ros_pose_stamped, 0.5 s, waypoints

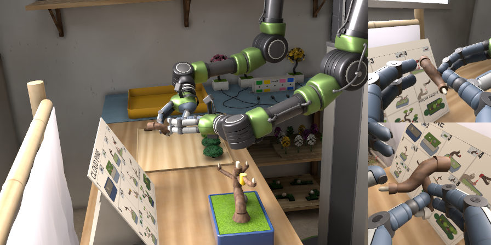R 588 -107 238, 79 41 -45, 54 -82 20, 0, tips 0 -8 142, 12 6 146, -12 9 147. L 578 -37 276, 61 -79 -7, -79 -60 -12, 34, tips 0 26 145, 12 -25 147, -12 -25 146. Base. Camera 1070 1118 734, -38 -86 -34, -90 43 -6
right_pose: {position: {x: 0.5876, y: -0.1068, z: 0.2375}, orientation: {x: -0.800, y: -0.292, z: -0.520, w: 0.067}}
right_gripper: {position: 0.0000}
right_thumb: {thumb_x: 0.0000, thumb_y: -0.0079, thumb_z: 0.1420}
right_index: {index_x: 0.0115, index_y: 0.0060, index_z: 0.1457}
right_middle: {middle_x: -0.0115, middle_y: 0.0093, middle_z: 0.1466}
left_pose: {position: {x: 0.5779, y: -0.0374, z: 0.2761}, orientation: {x: 0.638, y: -0.360, z: 0.628, w: 0.264}}
left_gripper: {position: 0.0342}
left_thumb: {thumb_x: 0.0000, thumb_y: 0.0261, thumb_z: 0.1455}
left_index: {index_x: 0.0115, index_y: -0.0252, index_z: 0.1466}
left_middle: {middle_x: -0.0115, middle_y: -0.0252, middle_z: 0.1464}
base: {forward: 0.0000, left: 0.0000, turn_left: 0.000}

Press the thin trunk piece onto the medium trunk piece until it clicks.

right_pose: {position: {x: 0.5880, y: -0.1068, z: 0.2374}, orientation: {x: -0.800, y: -0.292, z: -0.520, w: 0.067}}
right_thumb: {thumb_x: 0.0000, thumb_y: 0.0091, thumb_z: 0.1340}
right_index: {index_x: 0.0115, index_y: -0.0143, index_z: 0.1342}
right_middle: {middle_x: -0.0115, middle_y: -0.0195, middle_z: 0.1287}
left_pose: {position: {x: 0.5856, y: -0.0538, z: 0.2701}, orientation: {x: 0.764, y: -0.046, z: 0.510, w: 0.392}}
left_gripper: {position: 0.0343}
left_thumb: {thumb_x: 0.0000, thumb_y: 0.0265, thumb_z: 0.1454}
left_index: {index_x: 0.0115, index_y: -0.0253, index_z: 0.1466}
left_middle: {middle_x: -0.0115, middle_y: -0.0252, middle_z: 0.1463}
base: {forward: -0.0001, left: 0.0000, turn_left: 0.000}
